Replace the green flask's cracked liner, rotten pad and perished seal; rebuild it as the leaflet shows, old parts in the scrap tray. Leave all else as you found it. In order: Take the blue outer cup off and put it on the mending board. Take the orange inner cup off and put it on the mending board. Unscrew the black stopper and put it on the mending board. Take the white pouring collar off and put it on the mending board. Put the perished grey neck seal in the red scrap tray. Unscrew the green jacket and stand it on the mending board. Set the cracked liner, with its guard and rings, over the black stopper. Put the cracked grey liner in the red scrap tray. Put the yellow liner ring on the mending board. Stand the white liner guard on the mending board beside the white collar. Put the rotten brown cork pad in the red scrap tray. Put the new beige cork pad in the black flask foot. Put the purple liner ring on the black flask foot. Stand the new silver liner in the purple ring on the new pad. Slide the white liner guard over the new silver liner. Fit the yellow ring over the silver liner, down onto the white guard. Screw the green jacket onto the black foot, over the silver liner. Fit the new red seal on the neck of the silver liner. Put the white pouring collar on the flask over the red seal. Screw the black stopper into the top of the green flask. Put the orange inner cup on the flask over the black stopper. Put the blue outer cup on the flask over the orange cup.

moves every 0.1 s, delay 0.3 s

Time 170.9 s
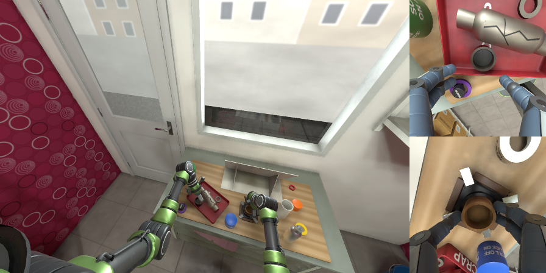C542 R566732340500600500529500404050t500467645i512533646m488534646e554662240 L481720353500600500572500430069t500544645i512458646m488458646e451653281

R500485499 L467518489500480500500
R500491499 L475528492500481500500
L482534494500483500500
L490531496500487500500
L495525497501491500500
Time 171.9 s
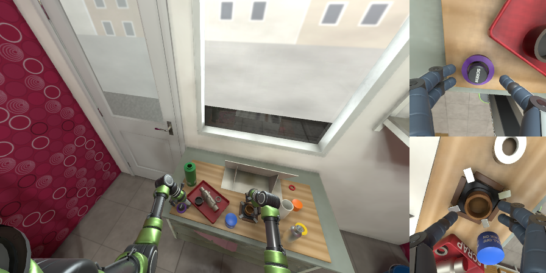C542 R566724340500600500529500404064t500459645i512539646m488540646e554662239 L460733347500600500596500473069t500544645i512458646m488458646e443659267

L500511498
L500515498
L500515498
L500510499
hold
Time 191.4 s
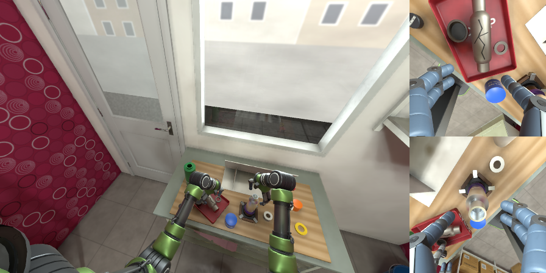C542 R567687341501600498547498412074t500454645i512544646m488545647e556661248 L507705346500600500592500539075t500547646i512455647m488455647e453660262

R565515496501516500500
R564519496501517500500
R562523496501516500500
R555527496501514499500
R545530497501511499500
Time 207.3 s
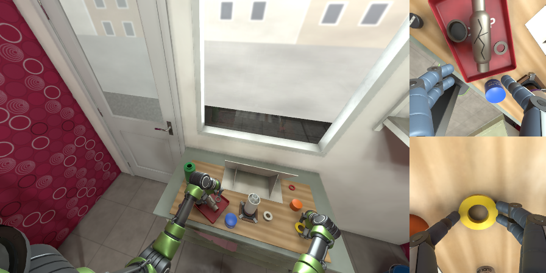C542 R636737317500600499464499407056t500463645i512536646m488536646e567660245 L507705346500600500592500539075t500547646i512455647m488455647e452660262

hold
hold
hold
R499491499500499500500 L498493501500499500500t500504500i500496500m500496500
R498481500500497500500 L495485504500499501500t500509500i500491500m500491500
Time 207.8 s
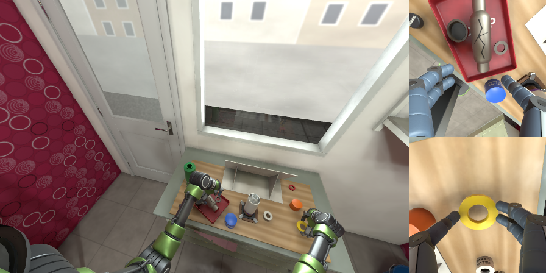C542 R636732317500600499464499407056t500463645i512536646m488536646e566661244 L507705346500600500592500539075t500547646i512455647m488455647e453660262

R495467501500495500500 L489475514499497502500
R490456502500492500500 L482469524498495503500
R482447504500489500500 L474466535497493505500
R474443507500486500500 L468467543497491506500
R465444511500483500500 L465469548496489507500
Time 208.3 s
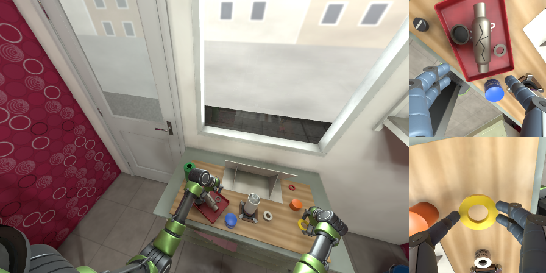C542 R636725317500600499467499405056t500463645i512536646m488536646e566661244 L505700349498600499591502541090t500554646i512447647m488447647e453659264

R457448513500482500500 L463472550496488508500
R451454515500480501500 L463474551496488508500
R446459516500480501500 L462477551496489507500
R443463517500479501500 L462479552495489507500
R441468518500479501500 L463483551495490506500
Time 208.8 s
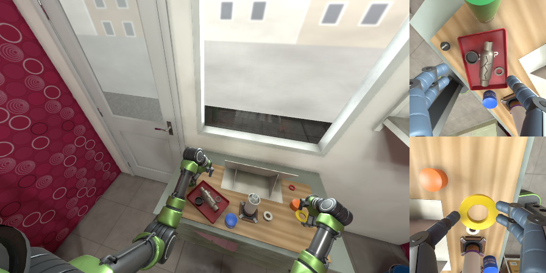C542 R623702321501600499489500401056t500463645i512536646m488536646e562661242 L492687368489599493583513554092t500555646i512446647m488446647e456653281

R439471519500479501500 L466490546496492505500
R438474519500479501500 L471499538498494503500
R438476519500480500500 L480506525499496502500
R438478519500482500500 L488510513
R438482519500484501500 L495508505500499501500
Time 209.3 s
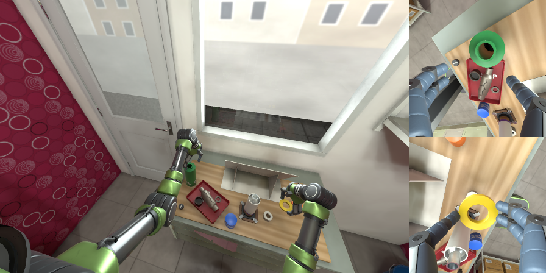C542 R599688329500600499520499402056t500463645i512536646m488536646e559662243 L477680389482597483573524564092t500555646i512446647m488446647e456638302

R441487518500486501500
R450496515500489501500
R462504511500492501500 L500500499501500500500
R477510506
R489513502
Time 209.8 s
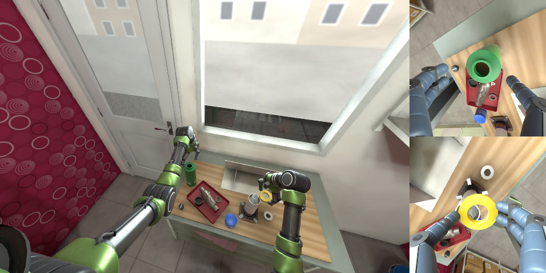C542 R573680338501600499544499410056t500463645i512536646m488536646e558661247 L473683395481596482571526566092t500555646i512446647m488446647e455633308

R496510500
hold
hold
hold
hold
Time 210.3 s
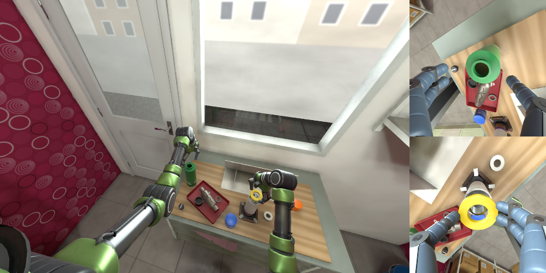C542 R565684340500600499548499413056t500463645i512536646m488536646e556661247 L473683395481597482571526566092t500555646i512446647m488446647e455633308

hold
hold
R501499498
hold
hold
L499499498
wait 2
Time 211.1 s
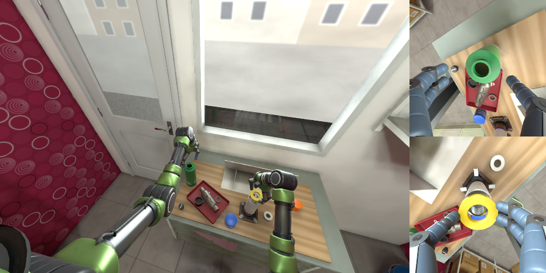C542 R565684340500600499548499413056t500463645i512536646m488536646e556661247 L473683395481597482571526566092t500555646i512446647m488446647e455633308

hold
R499500499 L500501499
R499502499 L500504499
L500506499
R500503499 L500506499
R500502499 L500506498
R499502499 L500507498
R499502499 L500507498
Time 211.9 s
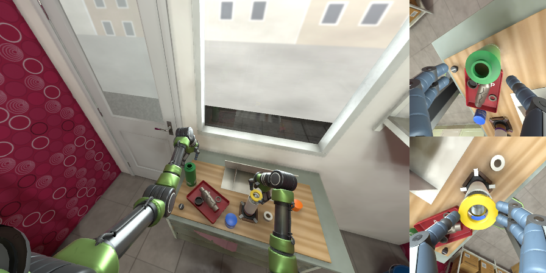C542 R565685340500600499548499412056t500463645i512536646m488536646e556661247 L473684395481597482571526566092t500555646i512446647m488446647e455633308

L500507499
R500501499 L500506499
L500506499
R500501499 L499506499
L499507498
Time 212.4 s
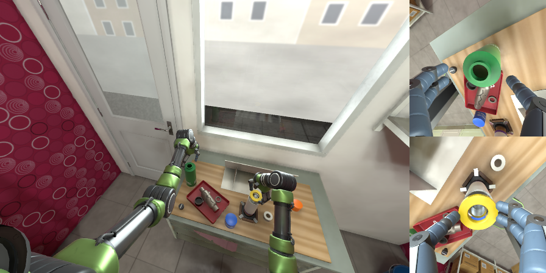C542 R565686340500600499548499413056t500463645i512536646m488536646e556661246 L473688395481597482571526566092t500555646i512446647m488446647e455634307

R499501499 L499506498
L500506498
R499501499 L500506499
L500507499
R500501499 L499507499
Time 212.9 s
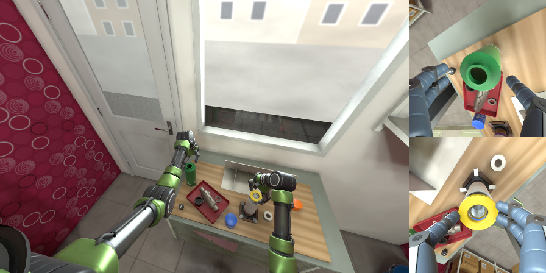C542 R565686340500600499548499413056t500463645i512536646m488536646e556661246 L473691395481597482571526566092t500555646i512446647m488446647e455634307

L499506499
R500501499 L499506499
L500506499
L500506498
R500501499 L500506498
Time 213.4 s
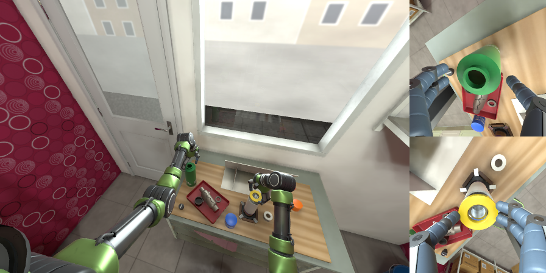C542 R565687340500600499548499413056t500463645i512536646m488536646e556661246 L473694395481597482571526566092t500555646i512446647m488446647e455634307

L500506499
R500502498 L499507499
R499503498 L499507499
R499504499 L499506499
R500504499 L500506499
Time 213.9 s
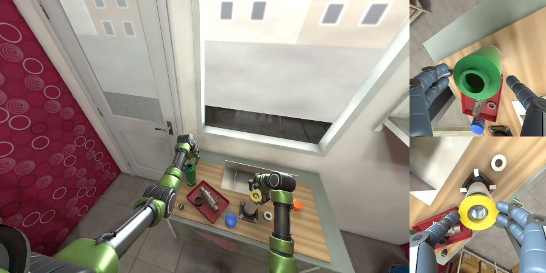C542 R565688341500600499548499413056t500463645i512536646m488536646e556661246 L473697395481597482571526566092t500555646i512446647m488446647e455634308

R500505499
R500506499
R500499499 L500499499
hold
hold
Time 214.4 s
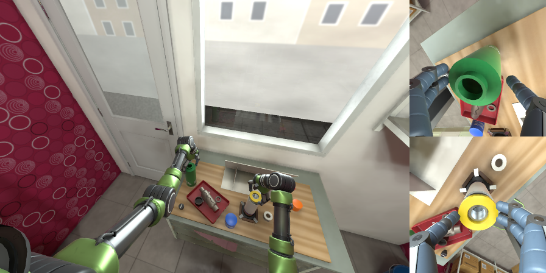C542 R565689341500600499548499413056t500463645i512536646m488536646e556661246 L473700395481597482571526566092t500555646i512446647m488446647e455633308

hold
L499498498
hold
Rt500506499i500496500m500495500 Lt500496500i500504500m500504500
R499499499500499500500t500501500i500499500m500499500 Lt500489500i500512500m500512500
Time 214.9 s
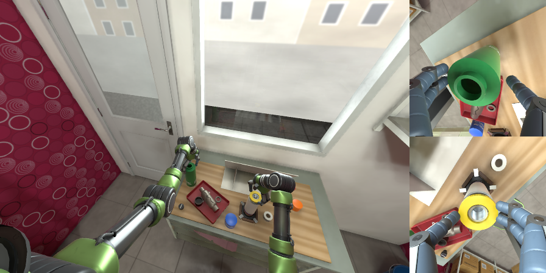C542 R565689340500600499548499413056t500463645i512536646m488536646e555661245 L473700395481597482571526566092t500555646i512446647m488446647e455633308

Rt500495500i500503500m500503500 Lt500489500i500512500m500512500
Rt500493501i500505500m500506500 Lt500489500i500512500m500512500
R500500499t500493500i500506500m500506500 Lt500499500i500501500m500501500
R500496499t500494500i500506500m500506500 Lt500486499i500509500m500510500
R500491498t500496500i500504500 Lt500472495i500519498m500521498
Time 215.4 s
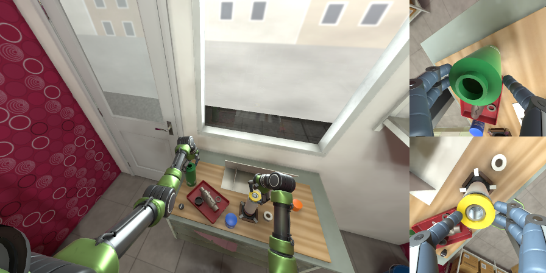C542 R565688341500600499549499413051t500466645i512534646m488534646e556661246 L473700395481597482571526566076t500547646i512454647m488454647e455634308

R500488499 Lt500465492i500525496m500527496
R500488498 Li500525496
R499491499 Lt500464490i500530494m500532494
Lt500465491m500531494
L500496499t500466492i500529495m500530495
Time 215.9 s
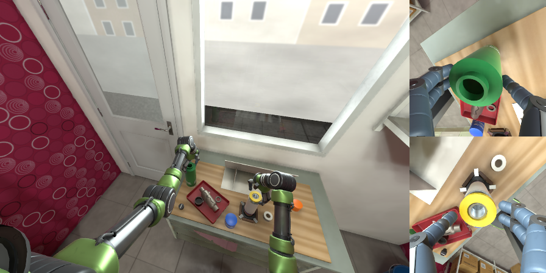C542 R565686340500600499549499413066t500458645i512541646m488541646e556661246 L473700395481597482571526566071t500544645i512457647m488455647e455634308

R500499499 L500492499t500468492i500528495
L500486499i500527495m500529495
L499482498t500469493
L499481498m500528495
L499483498
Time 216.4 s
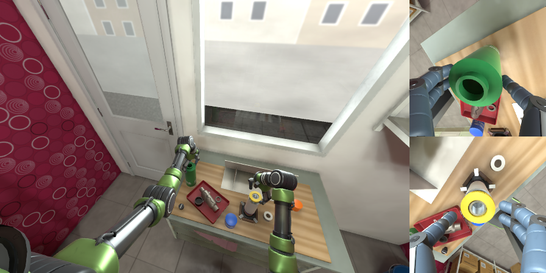C542 R565684340500600499549499413066t500458645i512541646m488541646e556661247 L473699395481597482571526566070t500543645i512457647m488456647e455634308

hold
L500494499i500526496
hold
hold
hold
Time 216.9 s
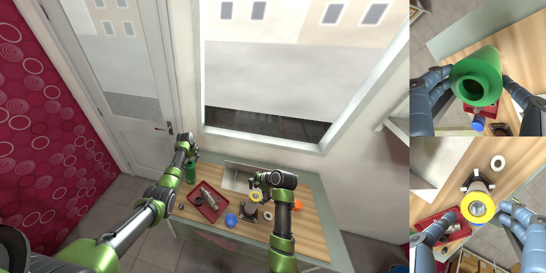C542 R565684340500600499549499413066t500458645i512541646m488541646e556661247 L473693395481597483571526566070t500544645i512457646m488456646e455634307

Rt500504500i500496500m500496500
Rt500512500i500488500m500488500
Rt500512500
Rt500511500i500488500m500488500
Rt500508498i500494499m500494499
Rt500502500i500498500m500498500
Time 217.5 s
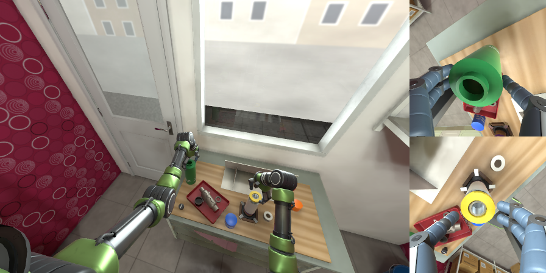C542 R565684340500600499549499413054t500464645i512535646m488536646e556661247 L473692395481597482571526566070t500544645i512457646m488456646e455634307

Rt500506498i500495499m500495499
R499501500t500515496i500488498m500488498
R499503501501500500500t500503500i500498500m500498500
R499504501t500496502i500502501m500502501
R499505500t500491503
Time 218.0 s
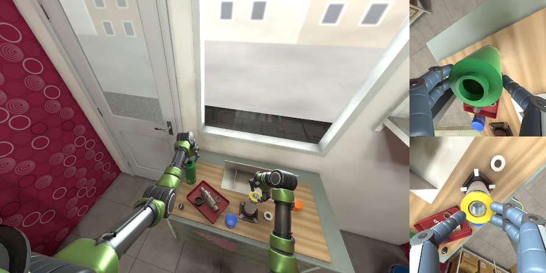C542 R565684340500600499549499413035t500474644i512526646m488526646e556661247 L473692395481597482571526566070t500544645i512457646m488456646e455634307

R499506499
R500506499
R500507498
R500507499i500501500
R500508498i500501501
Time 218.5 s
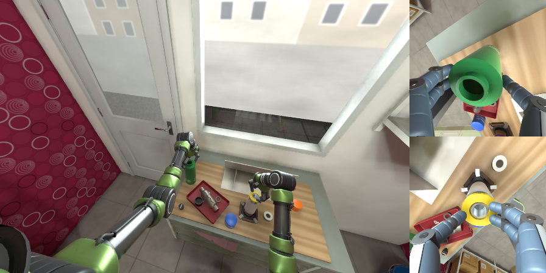C542 R565686341500600500549500413035t500473645i512526646m488526646e556661247 L473692395481597482571526566070t500544645i512457646m488456646e455634307

R500509499m500501501
R500510499t500499501i500502501
R500510499
R500510498
R499510498
